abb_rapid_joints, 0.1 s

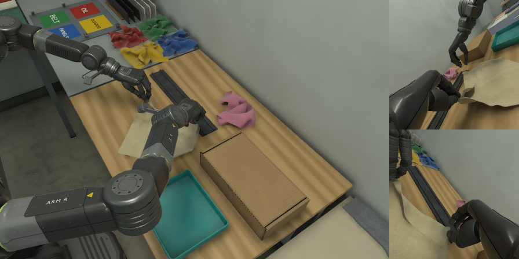R joints 103 29 -112 84 62 -27 47, 643 -51 78, 23 15 -96, 82 51 27, 13, tips 15 32 124, 21 60 125, 4 61 125, -13 61 122, -28 63 109. L joints 94 53 -102 100 96 -16 -9, 563 125 85, 28 -32 -90, -58 69 -43, 0, tips 13 -48 123, 22 -51 126, 5 -52 127, -13 -47 122, -27 -49 109. Torso joints 257. Base. Camera 278 -651 841, 36 55 -76, 84 -55 0
T_ROB_R: MoveAbsJ [102.5,28.8,-111.7,83.9,62.3,-27.2,46.8], vmax, fine, tool0;
T_ROB_R: g_MoveTo 13.3;
T_ROB_R: Set_thumb [14.9,32.5,124.4];
T_ROB_R: Set_index [21.2,60.3,125.3];
T_ROB_R: Set_middle [3.9,61.1,125.4];
T_ROB_R: Set_ring [-12.7,61.1,121.5];
T_ROB_R: Set_little [-27.8,62.9,108.8];
T_ROB_L: MoveAbsJ [94.3,53.1,-102.3,100.4,95.6,-16.0,-8.7], vmax, fine, tool0;
T_ROB_L: g_MoveTo 0.0;
T_ROB_L: Set_thumb [12.8,-47.9,122.8];
T_ROB_L: Set_index [21.8,-51.4,126.0];
T_ROB_L: Set_middle [5.0,-52.2,127.0];
T_ROB_L: Set_ring [-12.6,-47.0,121.8];
T_ROB_L: Set_little [-27.2,-48.6,109.2];
Set_torso [257.3];
Set_base [0.0,0.0,0.0];

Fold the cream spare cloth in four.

T_ROB_R: MoveAbsJ [103.4,28.7,-111.6,84.4,63.0,-28.6,46.9], vmax, fine, tool0;
T_ROB_R: g_MoveTo 21.3;
T_ROB_R: Set_thumb [14.9,27.5,124.4];
T_ROB_R: Set_index [21.2,65.4,125.3];
T_ROB_R: Set_middle [3.9,66.1,125.3];
T_ROB_R: Set_ring [-12.7,66.1,121.5];
T_ROB_R: Set_little [-27.9,67.9,108.8];
T_ROB_L: MoveAbsJ [94.3,53.2,-102.3,100.4,95.5,-15.9,-8.6], vmax, fine, tool0;
T_ROB_L: Set_thumb [18.8,-74.3,107.9];
T_ROB_L: Set_index [18.8,-30.7,116.4];
T_ROB_L: Set_middle [4.7,-40.5,120.6];
T_ROB_L: Set_little [-27.3,-48.6,109.2];
Set_base [0.0,0.1,0.0];
